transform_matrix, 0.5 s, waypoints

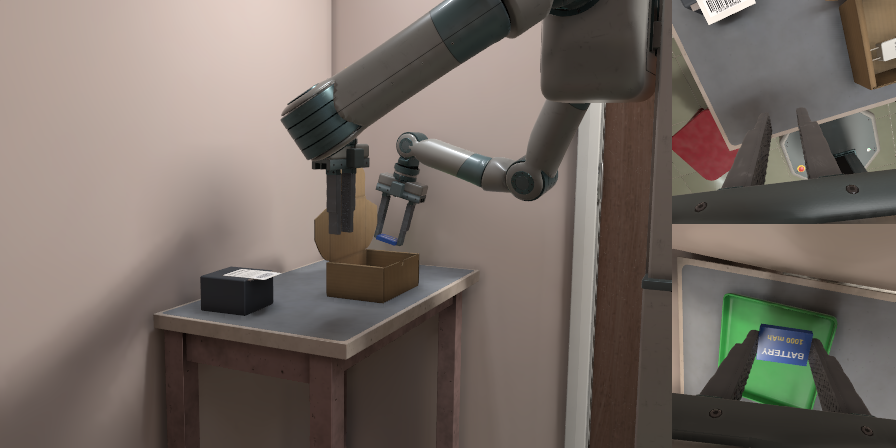R 644 -427 82, 26 0 -97, -97 -2 -25, 57. L 509 112 184, 0 0 -100, -17 -98 0, 30. Base. Camera -192 1446 392, 47 -87 -13, -88 -47 0
right matrix: 0.015 -0.967 0.255 0.644 -1.000 -0.016 -0.002 -0.427 0.006 -0.255 -0.967 0.082; gripper: 0.057
left matrix: 0.985 -0.173 0.002 0.509 -0.173 -0.985 0.000 0.112 0.002 0.000 -1.000 0.184; gripper: 0.030
base: 0.000 0.000 0.000

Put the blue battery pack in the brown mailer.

right matrix: 0.529 -0.755 0.387 0.569 -0.820 -0.573 0.004 -0.316 0.219 -0.319 -0.922 0.118; gripper: 0.053
left matrix: 0.985 -0.173 0.002 0.510 -0.173 -0.985 -0.001 0.112 0.002 0.000 -1.000 0.184
